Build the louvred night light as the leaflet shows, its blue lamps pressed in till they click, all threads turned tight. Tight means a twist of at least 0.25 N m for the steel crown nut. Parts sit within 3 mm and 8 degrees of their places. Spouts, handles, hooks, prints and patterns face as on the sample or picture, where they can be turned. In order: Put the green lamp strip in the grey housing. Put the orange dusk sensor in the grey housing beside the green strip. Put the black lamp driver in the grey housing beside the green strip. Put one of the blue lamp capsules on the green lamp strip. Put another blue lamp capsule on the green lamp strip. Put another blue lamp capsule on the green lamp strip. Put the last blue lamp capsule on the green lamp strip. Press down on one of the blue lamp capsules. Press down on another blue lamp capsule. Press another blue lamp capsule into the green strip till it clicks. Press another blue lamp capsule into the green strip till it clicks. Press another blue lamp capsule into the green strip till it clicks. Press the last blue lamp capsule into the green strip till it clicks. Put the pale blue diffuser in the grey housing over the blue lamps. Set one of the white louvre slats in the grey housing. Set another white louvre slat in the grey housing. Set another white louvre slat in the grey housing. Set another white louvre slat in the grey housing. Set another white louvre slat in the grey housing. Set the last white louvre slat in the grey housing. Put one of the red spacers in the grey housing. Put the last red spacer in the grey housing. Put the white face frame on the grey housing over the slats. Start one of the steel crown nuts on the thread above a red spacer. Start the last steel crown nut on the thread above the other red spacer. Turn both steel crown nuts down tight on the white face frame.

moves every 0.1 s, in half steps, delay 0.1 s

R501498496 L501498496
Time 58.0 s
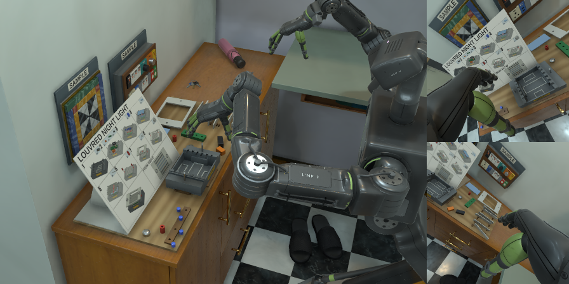C537 R565705647501600500404501528096t515488623i521606624m504606625r487607622l472604602e644701664 L500729565500600500596500471096t515512623i521394624m504394625r487393622l472396602e526699482

L503498499
L506500500503500497500
L511504504507500492500
L515508510511498487500e500504496
L522512515515498482500e500504496
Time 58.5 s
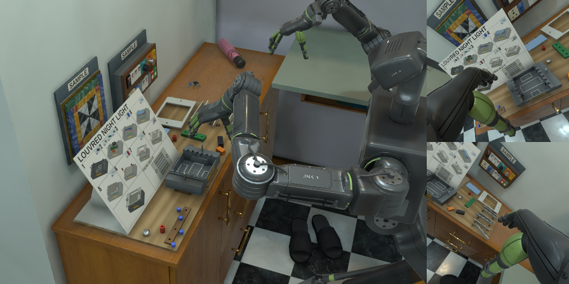C537 R565705647501600500404501528096t515488623i521606624m504606625r487607622l472604602e644701664 L502730566504600503596497471096t515512623i521394624m504394625r487393622l472396602e526700482

L530514518519498477500e499508497
L538516523521496472500e498516493
L545514528526494465500e498518493
L551510530531492458500e498516493
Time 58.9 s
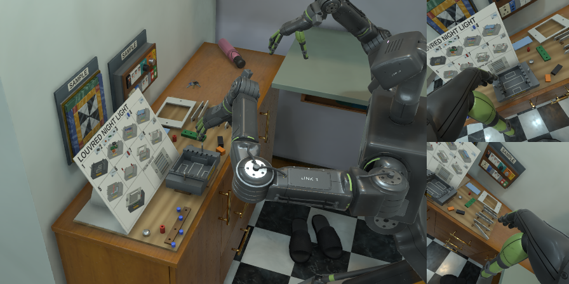C537 R565705647501600500404501528096t515488623i521606624m504606625r487607622l472604602e644701664 L510734572522596518595483472096t515512623i521394624m504394625r487393622l472396602e526701481

L556504532533488452500e499516491
L560496533534486444500e499518491
L564486535534482438500e499526491
L562474534536478432500e499528487
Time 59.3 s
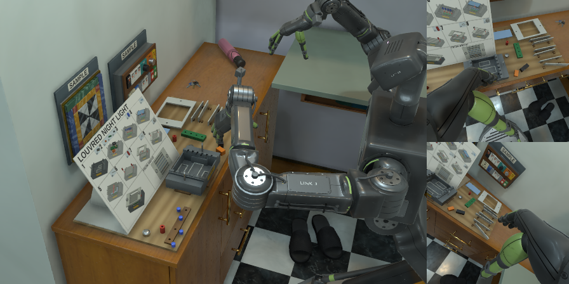C537 R565705647501600500404501528096t515488623i521606624m504606625r487607622l472604602e644701664 L525733582556570545583451474096t515512623i521394624m504394625r487393622l472396602e525707478

L558464532535476423500e500528483
L551452530533472416500e501528485
L538440525532468409500e502532484
L525430520529466404500e503530482
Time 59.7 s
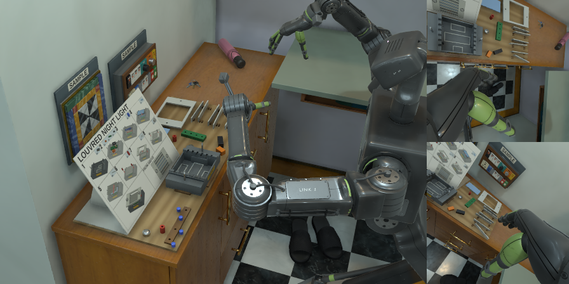C537 R565705647501600500404501528096t515488623i521606624m504606625r487607622l472604602e644701664 L535723589570523567553420472096t515512623i521394624m504394625r487393622l472396602e525711475

L506428513526466397500e504532478
L485424507524466389500e505532481
L464426499522466384500e506532479
L447432489521466382500e508534473
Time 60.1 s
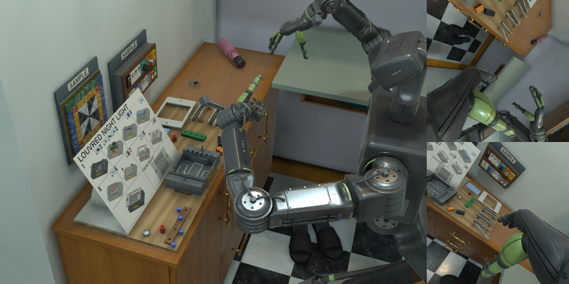C537 R565705647501600500404501528096t515488623i521606624m504606625r487607622l472604602e644701664 L533705592543461582491408461096t515512623i521394624m504394625r487393622l472396602e526717471

L429438478521468380500e511538472
L413450465523468381500e513540471
L402472453522468378500e514540467
L397500444518470377500e517536461
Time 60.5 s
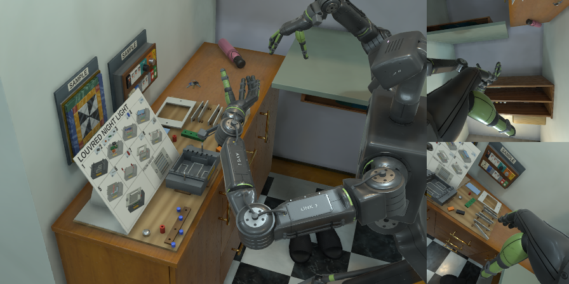C537 R565705647501600500404501528096t515488623i521606624m504606625r487607622l472604602e644701664 L514693587475440576436451440096t515512623i521394624m504394625r487393622l472396602e528724465

L400528441517472376500
L409554440516472378500
L422578439514474377500
L440594437509474379500e521528467
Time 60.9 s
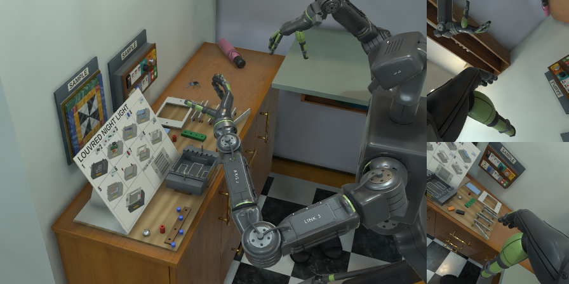C537 R565705647501600500404501528096t515488623i521606624m504606625r487607622l472604602e644701664 L491703574421484560438522425096t515512623i521394624m504394625r487393622l472396602e532731457

L450594439506472387500
L455574443502468404500
L454546446499464423500
L461530449495464434500e493488506
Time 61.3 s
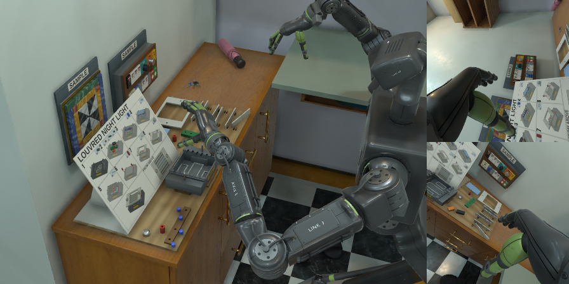C537 R565705647501600500404501528096t515488623i521606624m504606625r487607622l472604602e644701664 L480723561422546542489556418096t515512623i521394624m504394625r487393622l472396602e535735451

L474524450493468440500e493488508
L487524450493470444500e493486506
L497522452492472448500e492482505
L507518453493474450500e493486508
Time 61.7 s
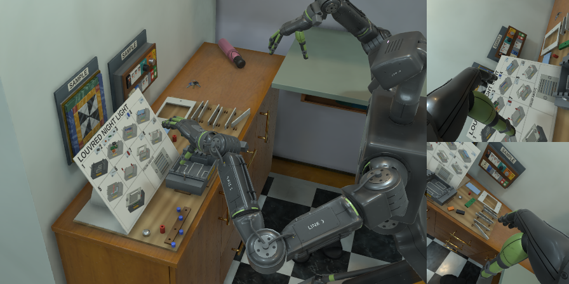C537 R565705647501600500404501528096t515488623i521606624m504606625r487607622l472604602e644701664 L475730551442578523532548418096t515512623i521394624m504394625r487393622l472396602e534732452

L516516457492478452500
L521512461492480459500
L524508464491484462500
L525506467492486465500e495492509
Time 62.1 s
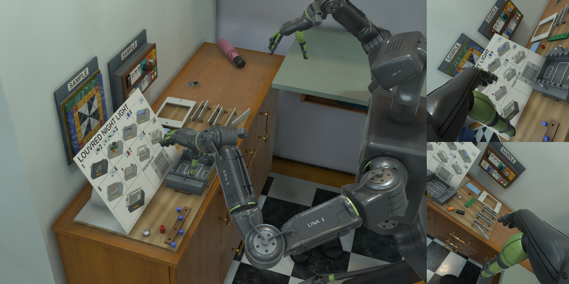C537 R565705647501600500404501528096t515488623i521606624m504606625r487607622l472604602e644701664 L480735542469594511557528423096t515512623i521394624m504394625r487393622l472396602e532729453

L524502470492488469500
L524502475493488474500
L522496476493490478500
L518496479494494481500
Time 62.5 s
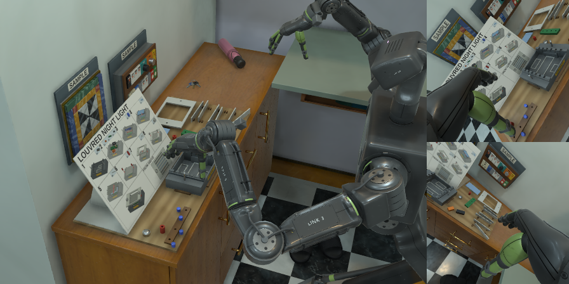C537 R565705647501600500404501528096t515488623i521606624m504606625r487607622l472604602e644701664 L486736536490599503568510428096t515512623i521394624m504394625r487393622l472396602e532727454

L515496484497494486500
L511498489497496490500
L507498492498498493500
hold
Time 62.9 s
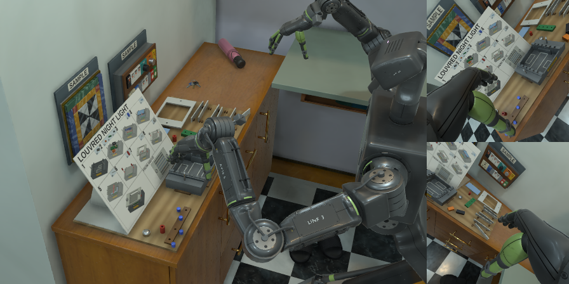C537 R565705647501600500404501528096t515488623i521606624m504606625r487607622l472604602e644701664 L489736533499600500571501430096t515512623i521394624m504394625r487393622l472396602e531725454

hold
L503498499
hold
B502500500
B510500500
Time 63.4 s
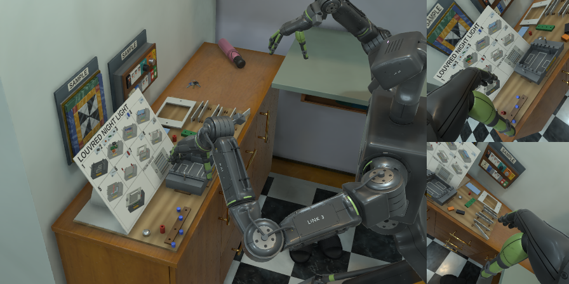C537 R565705647501600500404501528096t515488623i521606624m504606625r487607622l472604602e644701664 L489735533500600500572500430096t515512623i521394624m504394625r487393622l472396602e531725454

B523500500
B537500500
B546500500
B549500500
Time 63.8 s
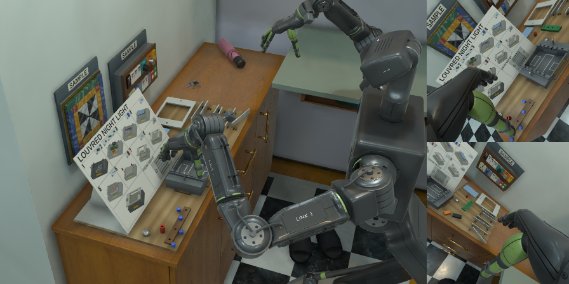C537 R556704650500600500404500528096t515488623i521606624m504606625r487607622l472604602e636701666 L479735536500600501571501430096t515512623i521394624m504394625r487393622l472396602e523725457

R498498499 B545500500
B535500500
L511492493499500502500 B521500500
hold
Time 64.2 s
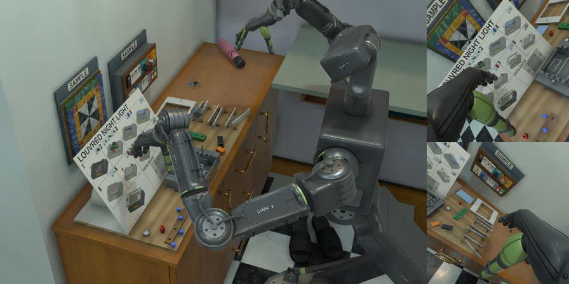C537 R536705656502600500404502528096t515488623i521606624m504606625r487607622l472604602e618701671 L460736541501600500572499430096t515512623i521394624m504394625r487393622l472396602e505725462

L510492495
hold
hold
hold
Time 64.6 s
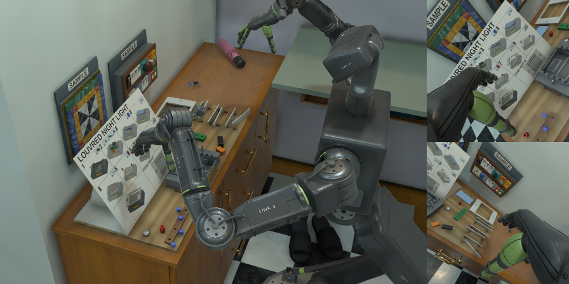C537 R539704655500600500404500528096t515488623i521606624m504606625r487607622l472604602e616701672 L462735541499600500571500430096t515512623i521394624m504394625r487393622l472396602e503725462

hold
hold
hold
hold
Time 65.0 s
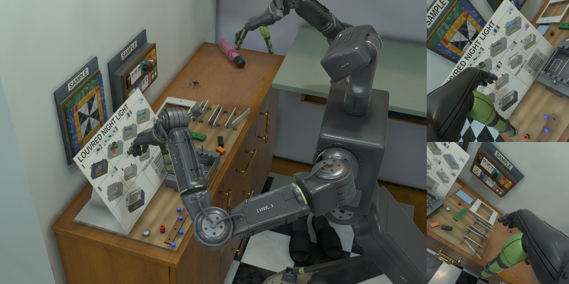C537 R537705656501600500404501528096t515488623i521606624m504606625r487607622l472604602e616701672 L460736541500600500571500430096t515512623i521394624m504394625r487393622l472396602e503725463

hold
hold
Rr500497501
Ri501500500m501500500r500476499l501488505
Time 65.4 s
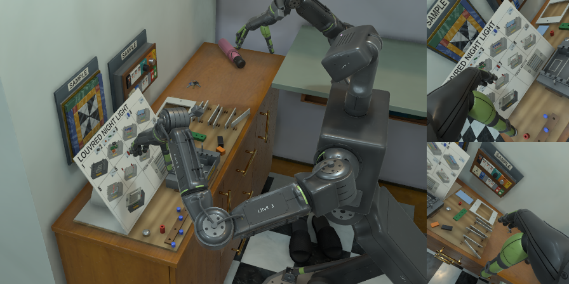C537 R537705656501600500404501528096t515488623i521606624m504606625r487607622l472604602e616701672 L461735541500600500571500430096t515512623i521394624m504394625r487393622l472396602e503725463

Ri502500500m502500500r501442481l505457504
Rr502440455l507437481
Ri502500500r502461451l505450456
Rr502488467l503477458
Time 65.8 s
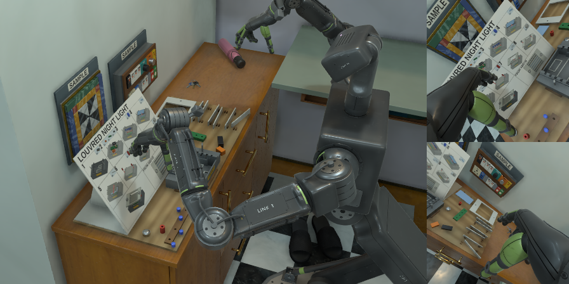C537 R537705656501600500404501528096t515488623i523605624m506606625r489544591l477549597e616701672 L461735541500600500571500430096t515512623i521394624m504394625r487393622l472396602e503725463

Rr501499488
Rr501500497l500501491
R499502497500498500500t500508501i500489501m500492500r500501495l500501495 L501500498500502500500
R489514494500490500500t500512501i500485501m500488500 L498508495500508500500
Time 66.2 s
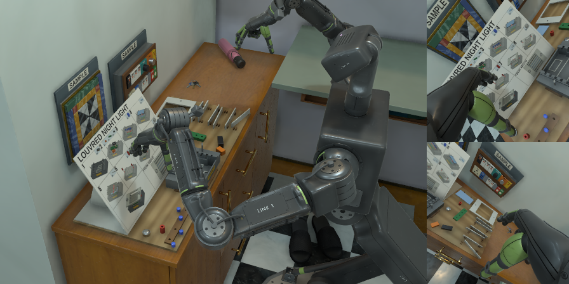C537 R537705656501600500404501528096t515488623i524605624m506606625r490540570l479538562e616701672 L461735541500600500571500430096t515512623i521394624m504394625r487393622l472396602e503725463

R478528490500482500500t500513501i500487500m500488500 L494518493500516500500
R466544487500474500500t500512500i500489500m500488500 L489530489500526500500
R459556485500466500500t500513500i500488500m500488500 L485536488502534501500
R455560483500464500500t500513500i500488500m500488500 L483538487502536501500
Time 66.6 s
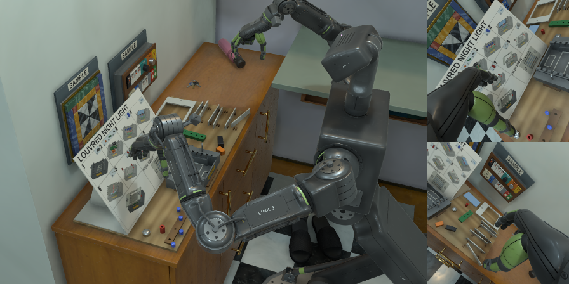C537 R531713654502600500401502513070t515504624i524587625m506590625r490540566l479539560e616702672 L459740540500600500560500420096t515512623i521394624m504394625r487393622l472396602e504727462

R455560483499464502500t500512500i500490500m501488500 L485538488500534500500
R455560483499464502500t500504500i500495500m501494500 L485538488500534500500
R455560483500462500500t500503500i500497500m500495500 L486538491500536500500
R455560483500462500500t500503500m500497500 L486536491500532500500
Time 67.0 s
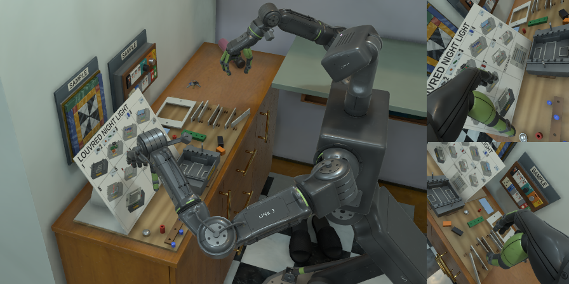C537 R520728650502600500402502482046t515516624i524575625m507578625r490540566l479539560e611705673 L455750538500600500534500406096t515512623i521394624m504394625r487393622l472396602e505731461

R455560483499464502500t500499500m500499500 L488530491500526500500
R457560484499464502500t501511498i499494499m500494498r500500499l500500499 L493520491500520500500
R457560484502464501500t500503500i500498500m500498500r500500499l501500500e455508496 L498510493500514500500
R455560483502464501500t500501500i500501500m500499500r500500501 L500504496
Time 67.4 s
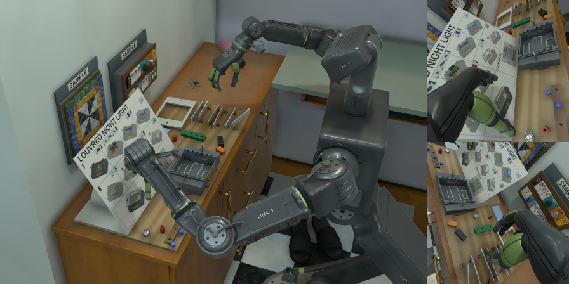C537 R510741648502600500410502456034t516522624i523571625m506573624r490540566l479539559e602708672 L453755537500600500519500402096t515512623i521394624m504394625r487393622l472396602e505732463

R455560483499464502500m500502501r500500501l500500501 L501500498
R457560484499462502500
R456560486500462500500
R455560483500464500500
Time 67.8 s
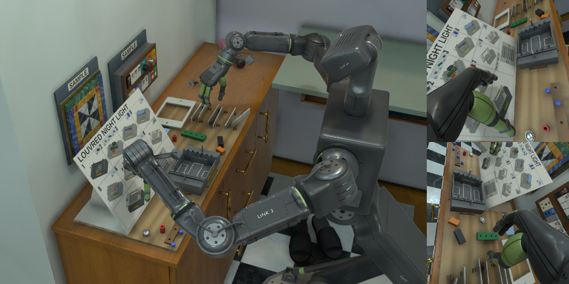C537 R502753645501600500423501436040t515519624i524574625m506574625r490540567l478539560e593711671 L453756537500600500519500402096t515512623i521394624m504394625r487393622l472396602e505733463

R455560483499464502500
R457560484501464503500
R457558484501464503500
R461552485500466500500e427522462
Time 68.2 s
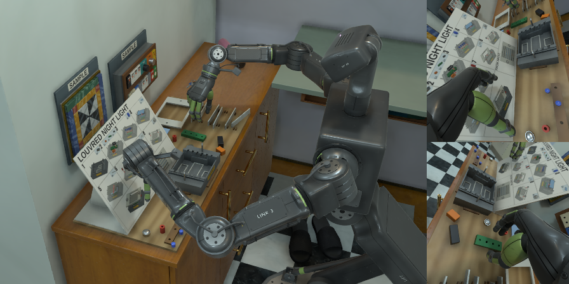C537 R492767642501600500443501418040t515519624i524575625m506575625r490540567l478539560e578717667 L452756537500600500519500402096t515512623i521394624m504394625r487393622l472396602e505733463

R466544487500472500500e433516462
R476532491502480501500
R486520493502486501500
R495508496
